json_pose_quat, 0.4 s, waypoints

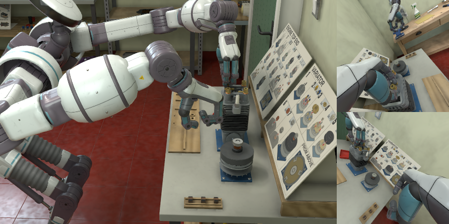R 719 -525 287, 0 0 -100, 94 34 0, 9, tips 24 37 133, 26 79 135, 9 54 93. L 816 -108 241, 2 -4 -100, -27 96 -4, 18, tips 21 -39 153, 33 -77 154, 9 -78 154. Base. Camera 686 -1513 896, -5 87 -49, 100 5 -1
{"right": {"position": [0.719, -0.525, 0.287], "rotation": [0.001, 0.576, 0.818, -0.001], "gripper": 0.009, "thumb": [0.024, 0.037, 0.133], "index": [0.026, 0.079, 0.135], "middle": [0.009, 0.054, 0.093]}, "left": {"position": [0.816, -0.108, 0.241], "rotation": [0.005, -0.135, 0.991, -0.021], "gripper": 0.018, "thumb": [0.021, -0.039, 0.153], "index": [0.033, -0.077, 0.154], "middle": [0.009, -0.078, 0.154]}, "base": [0.000, 0.000, 0.000]}

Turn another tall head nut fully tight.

{"right": {"thumb": [0.024, 0.038, 0.133], "middle": [0.009, 0.054, 0.092]}, "left": {"position": [0.821, -0.109, 0.263], "rotation": [0.007, -0.185, 0.983, -0.022], "gripper": 0.019}}
